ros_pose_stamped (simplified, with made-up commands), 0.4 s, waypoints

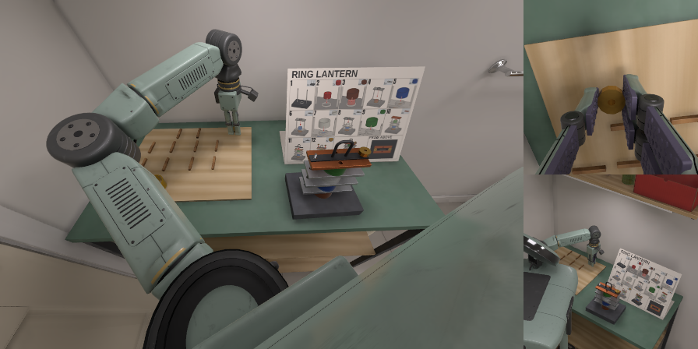R 739 -188 84, 1 0 -100, -84 55 -1, 23. Base. Head -27 52. Camera 223 -34 480, 55 -28 -79, -45 -89 0
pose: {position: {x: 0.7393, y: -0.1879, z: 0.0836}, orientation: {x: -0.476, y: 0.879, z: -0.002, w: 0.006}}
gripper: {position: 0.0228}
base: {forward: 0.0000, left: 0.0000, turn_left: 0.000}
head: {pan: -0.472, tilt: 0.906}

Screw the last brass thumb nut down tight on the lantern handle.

pose: {position: {x: 0.6096, y: -0.2221, z: 0.1530}, orientation: {x: -0.457, y: 0.889, z: 0.000, w: 0.002}}
gripper: {position: 0.0131}
base: {forward: -0.0002, left: -0.0001, turn_left: 0.000}
